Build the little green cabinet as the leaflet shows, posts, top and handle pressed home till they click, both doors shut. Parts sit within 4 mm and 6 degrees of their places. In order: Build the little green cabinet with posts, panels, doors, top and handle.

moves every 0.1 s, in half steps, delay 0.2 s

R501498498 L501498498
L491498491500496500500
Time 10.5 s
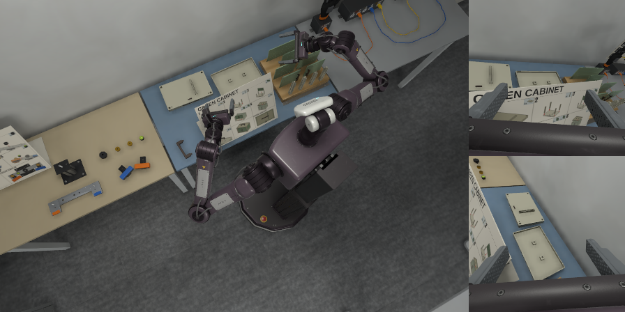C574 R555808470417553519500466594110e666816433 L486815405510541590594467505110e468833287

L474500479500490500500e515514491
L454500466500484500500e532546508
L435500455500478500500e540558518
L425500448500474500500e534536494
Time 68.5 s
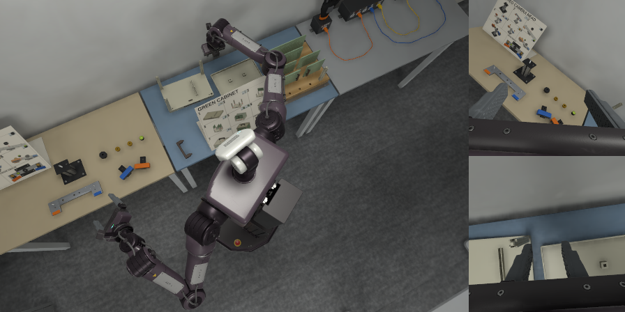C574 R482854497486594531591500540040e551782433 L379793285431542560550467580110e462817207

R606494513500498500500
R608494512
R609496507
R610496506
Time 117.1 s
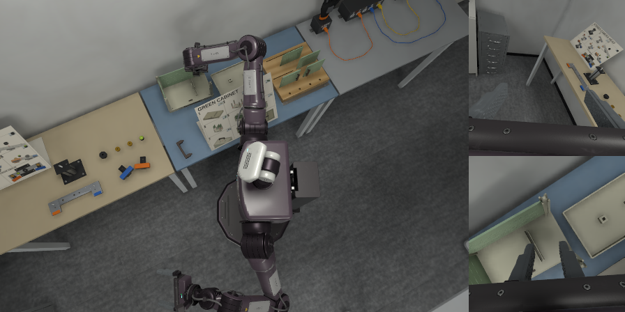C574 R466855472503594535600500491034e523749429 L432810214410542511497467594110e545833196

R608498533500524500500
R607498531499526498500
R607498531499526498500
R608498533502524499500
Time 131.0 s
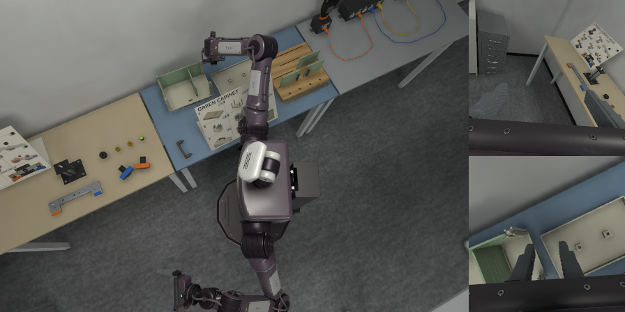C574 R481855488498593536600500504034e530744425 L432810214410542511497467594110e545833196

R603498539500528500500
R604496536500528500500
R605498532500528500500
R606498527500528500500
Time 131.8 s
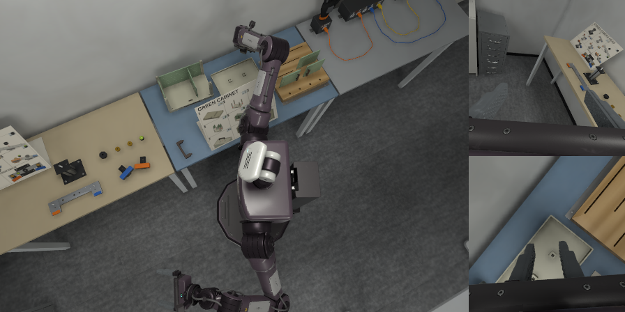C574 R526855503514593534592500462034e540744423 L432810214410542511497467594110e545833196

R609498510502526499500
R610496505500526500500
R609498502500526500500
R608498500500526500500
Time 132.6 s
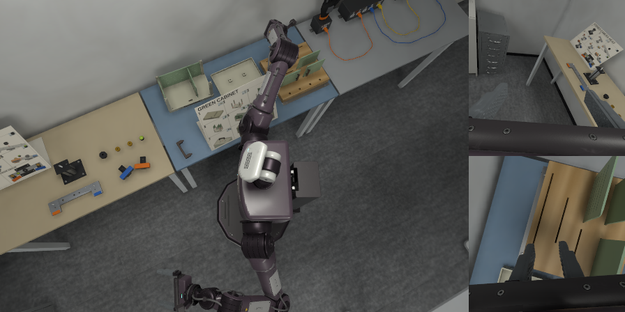C574 R573855506526593525570500428034e550750423 L432810214410542511497467594110e545833196

R607500496500526500500
R601506498499524498500
R591516498499522498500
R570536498500518500500
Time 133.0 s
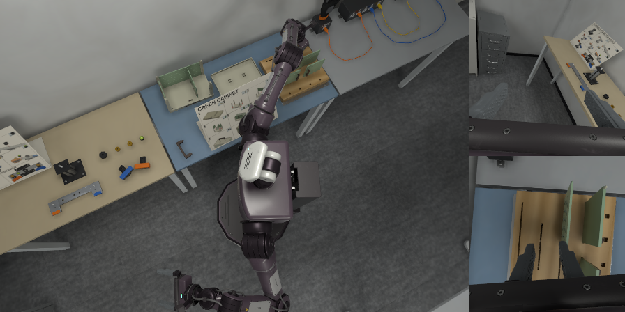C574 R600856506531593519553500415034e555758425 L432809214410542511497467594110e545833196

R548552499502512499500
R523560500
R506558498e514556506
R499546498e510546505
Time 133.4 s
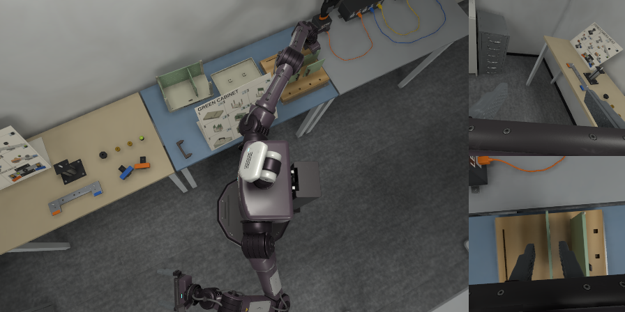C574 R611866506532593517545500411034e558772428 L433809215410541511497467594110e545833196

R499532496e506534505
R499514496
hold
R499498498
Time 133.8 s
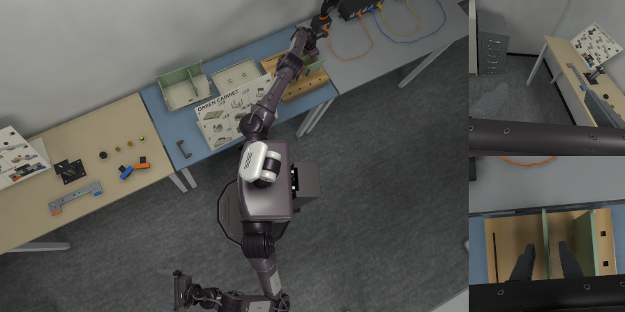C574 R611874506532593517545500411034e560779429 L432809215410542511497467594110e545833196

hold
R498498499500500500466
R499498498
hold
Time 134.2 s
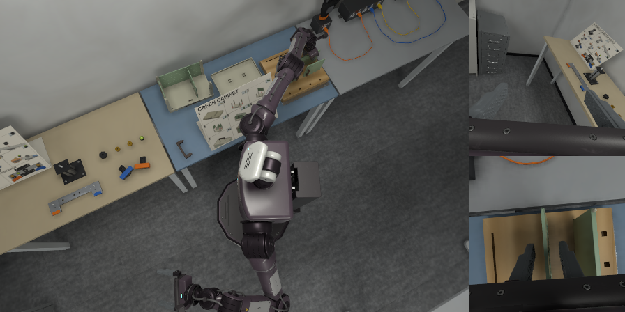C574 R611874506533593517545500411034e560779429 L432809214410542511497467594110e544833196

hold
hold
hold
hold
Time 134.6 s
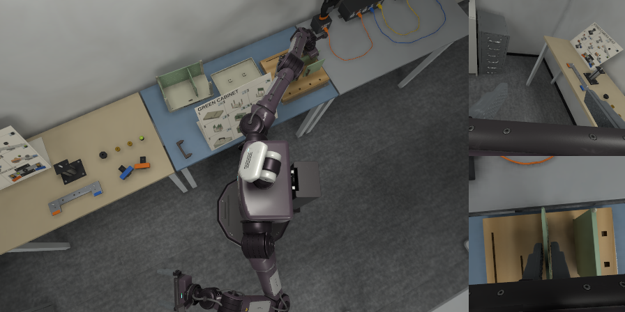C574 R611874506533593517545500411004e560779429 L433809214410542511497467594110e544833196

hold
R499476498
R495454497e505472494
R481444493
R459448487
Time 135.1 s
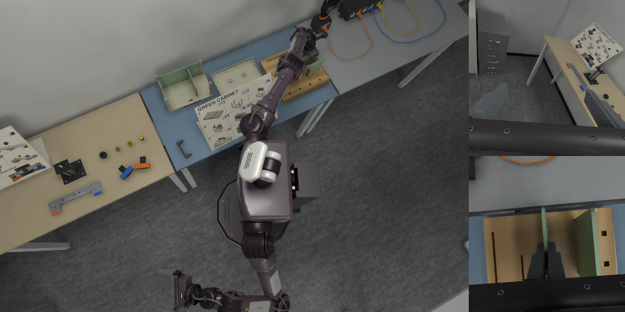C574 R611870506533593517545500411003e560776428 L433809215410541511497467594110e545833196

R428460483
R405472480
R396480478499500502500
R395482476497500505500
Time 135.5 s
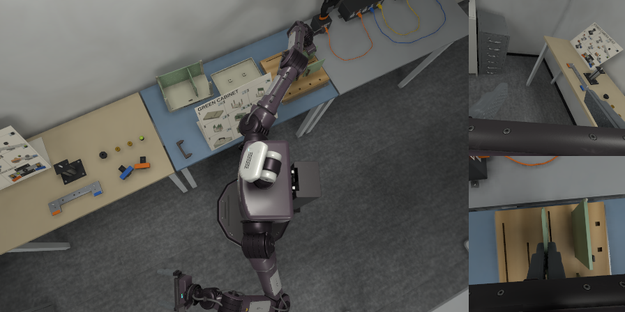C574 R599861504533593517545501411003e560762424 L433809214410541511497467594110e545833196

R395482476496500507500
R395480476495500510500
R395478476495500510500
R395480476495498510500
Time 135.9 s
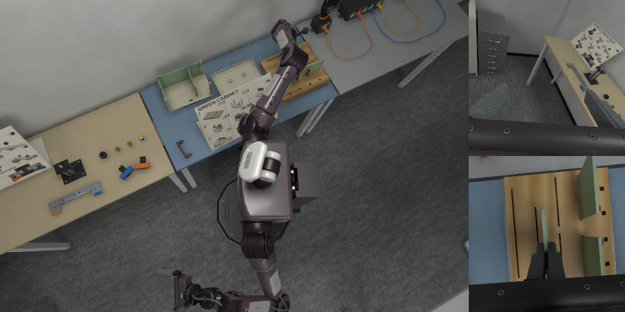C574 R576857499529594515545500411003e557754422 L432810214410542511497467594110e545833196

R400480477496488509500
R406480479500476506500
R413482481502468506500
R418484484502466506500e507490488
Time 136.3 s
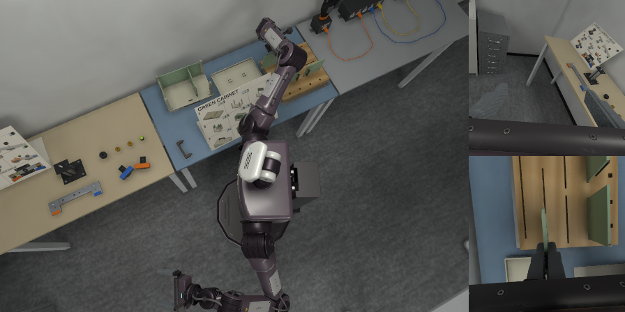C574 R553853494522596514551501414003e555749420 L432810215410542511497467594110e545833196

R421482486502464506500
R421482486502462506500
R423484485504464505500
R423484485505464503500
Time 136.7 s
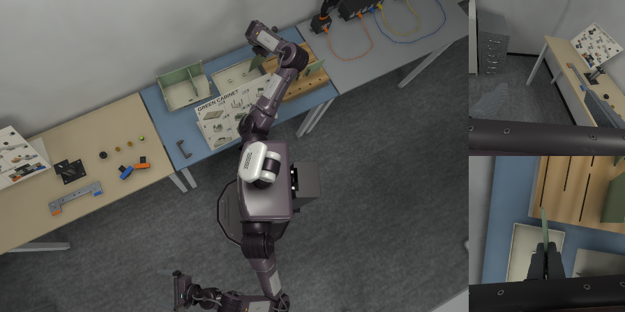C574 R535849491514597521572504431003e556747417 L432810214410542511497467594110e544833196

R423482485504464501500
R423482485504464501500
R423484485506464500500
R423484485506464500500
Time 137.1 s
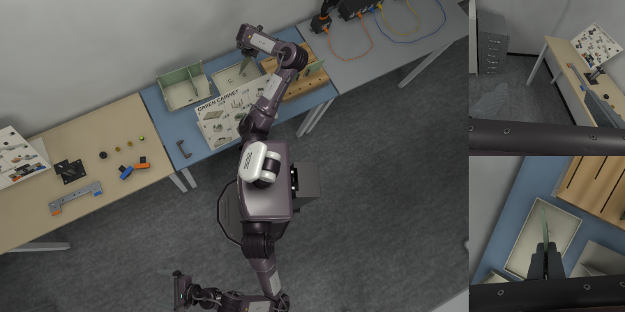C574 R515845488505596527590508456003e554744417 L432810214410542511497467594110e544833196

R422482483506462498500
R423482485506462498500
R425482484506464498500
R425482484505466496500
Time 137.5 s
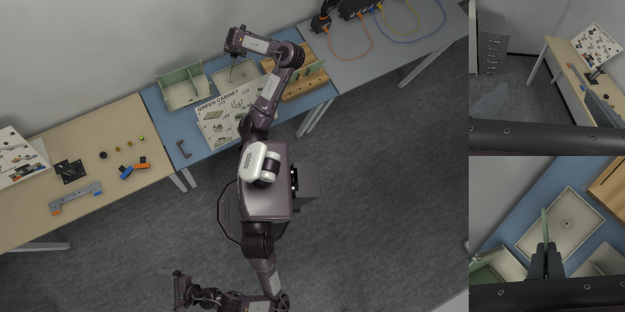C574 R498842484498595532598508484003e550743417 L432810214410542511497467594110e545833196

R425484484505464496500
R425484484505464496500
R424486483503464495500
R428490483503464495500
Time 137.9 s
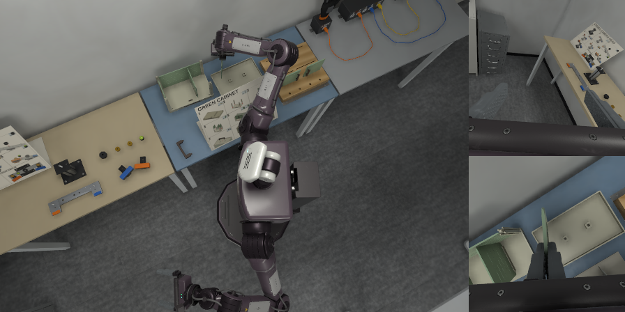C574 R483839482493594534600505508003e543742420 L432810214410542511497467594110e544833196

R437494485503470497500
R449494488503474497500
R464494492502482499500
R477496494502488499500
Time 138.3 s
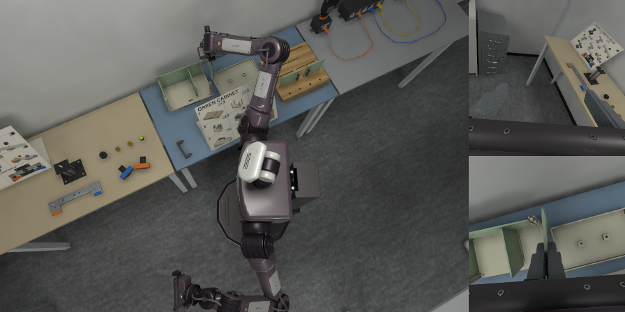C574 R468838478488593534595501532003e536742422 L432810214410542511497467594110e545833196

R491498496
hold
hold
hold
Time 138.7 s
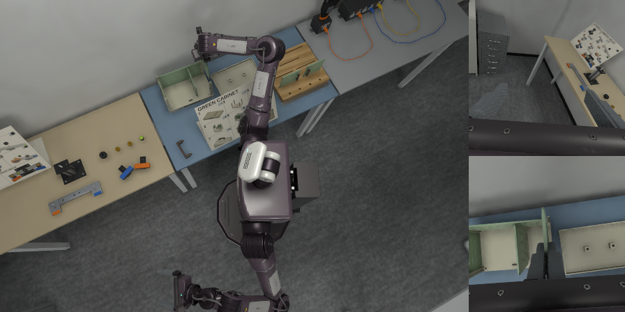C574 R463837477486593534592500539003e535742423 L432810214410542511497467594110e545833196

hold
hold
R504496499
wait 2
R502498499
hold
R501504498
